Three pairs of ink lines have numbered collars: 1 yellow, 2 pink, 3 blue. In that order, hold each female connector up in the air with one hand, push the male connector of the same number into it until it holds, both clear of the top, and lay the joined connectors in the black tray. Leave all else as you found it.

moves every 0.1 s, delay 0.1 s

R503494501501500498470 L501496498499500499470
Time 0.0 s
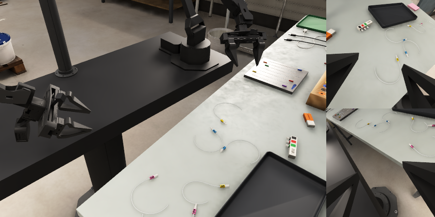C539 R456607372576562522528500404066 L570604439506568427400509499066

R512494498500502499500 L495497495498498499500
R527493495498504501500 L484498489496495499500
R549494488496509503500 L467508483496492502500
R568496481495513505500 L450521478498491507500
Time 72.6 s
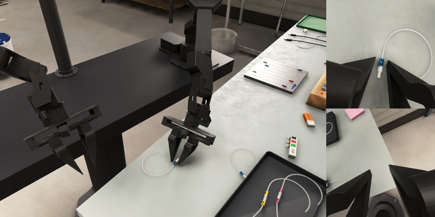C539 R467603334545579458430501428036 L507639367471583453425510565018

R535516519489465489500 L504433494478483506518
R542514524491456489500 L513429492472472504500
R546511526493451491500 L522434493470464502500
R544511525495448493500 L533445496473460499500
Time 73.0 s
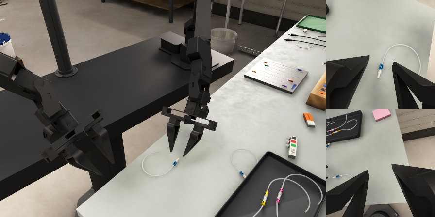C539 R478608340567568472462500408036 L509625366479571433413518547036

R543511525496447495500 L543456497477459497500
R543509525497446495500 L555473500487459496500
R541511525497447497500 L561485501495460498500
R538515524496448501500 L564493502504464502500
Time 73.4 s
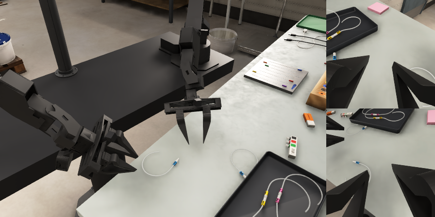C539 R489613347576565507511497401036 L520616365510556418404527507036

R536516522495451504500 L563499501509467508500
R530520520491454509500 L556510498513473515500
R523522517487458511500 L546516496513479519500
R515520512486465512500 L529518493511486520500
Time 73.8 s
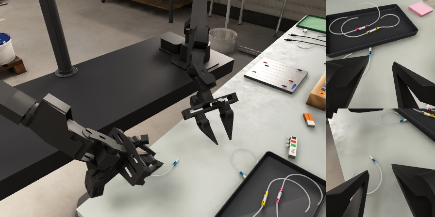C539 R501622355555571545567495426036 L542619367536566434407524474036

R510515508487474511500 L515515492507491519500
R506507504491484507500 L503507492503495514500
hold
L498494493
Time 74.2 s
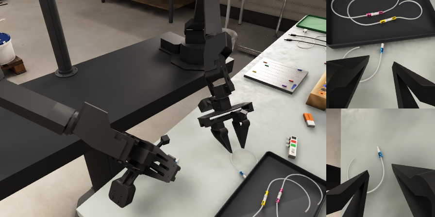C539 R503629358531582548585498447036 L548626366529579446406512467036

R506492499499499499500
hold
hold
R510495506500500497489 L503497488498499500489
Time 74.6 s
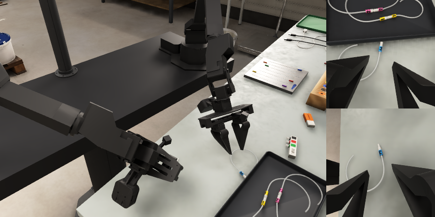C539 R503629357529583547586499449036 L547626366528580446406510466036

R515499512 L507503482498498500500
R520504519501500496500 L510510477
R523506524 L512513475498497499500
R522507522501499495500 L511512477
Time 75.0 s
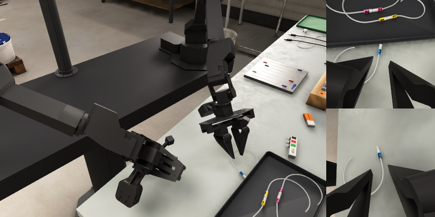C539 R506632360530583547586498449025 L549630362529580447407510465025

R519506517 L509510480
R515504511 L505505484497499500500
R511501506 L503502487
R506502503500500498500 L501501492498500501500
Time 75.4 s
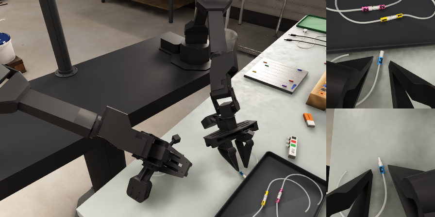C539 R510637366530582548586497450025 L551635358530580448408511463025

R502502502500499499494 L501502497500500500494
R500502502500499500500 L500502499
R501501501 L500501499500500500500
R503496501500500499500 L500494496498500500500
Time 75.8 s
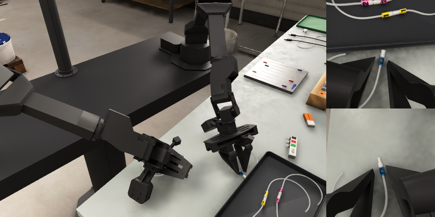C539 R510639366530582548586498450019 L551638358530580448408511463019

R506490501500500497481 L501488494497500500481
R506489501 L501487493
R507488499
hold
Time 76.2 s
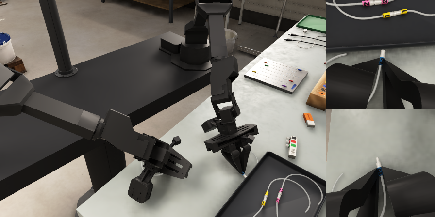C539 R510639366530582548586498450006 L551638358530580448408511463005

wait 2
R505477499500500496500 L498474496495500499500
R504464499499500493500 L495460499493502499500
R506446500494501483500 L490440503486512498500
R509428501487502471500 L484424505478525497500
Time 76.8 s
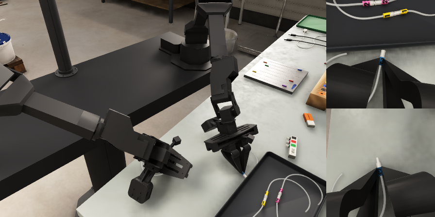C539 R509639366530582548586498450006 L551637359530580448408511463005

R510420502480504461500 L478420509474538499500
R506419503476506457500 L474424517474545501500
R498423502473508456500 L468433526477548502500
R490427499472510456500 L458443534483548503500
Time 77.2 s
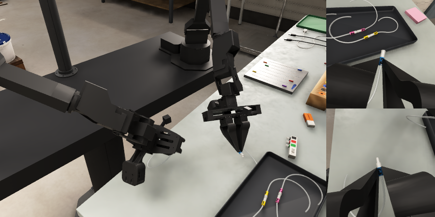C539 R511619366561574529576456452006 L544616363504563423400507500005

R478437497471512458500 L454449535490547501500
R469449498470512461500 L449459537498546496500
R473465505470511465500 L446470538507543490500
R484479513472510469500 L446479535513539484500
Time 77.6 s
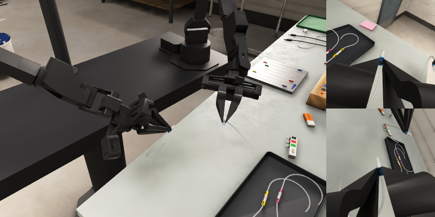C539 R506606366586550503548420465006 L532605372468556423409505541005

R498484515477509474500 L448486522516533479500
R507490514482508479500 L454492509515528476500
R509491508489506486500 L466493496512520477500
L478496488510513479500
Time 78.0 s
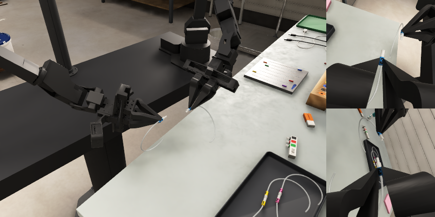C539 R502603371596520483518402489006 L514603382456577454434507575005

L490494488505507485500
hold
hold
hold
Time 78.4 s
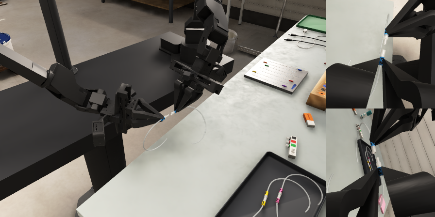C539 R503602371597516480514401491006 L510604380465587464442510581005

L500492495
hold
hold
hold
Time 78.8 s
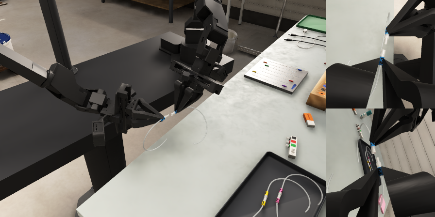C539 R503602371597516480514401491006 L510604379465587464442510581005

hold
hold
R503490501502501497500 L496489495500495505500
R503491501503501497500 L494487494501491509500
L494487494501491510500
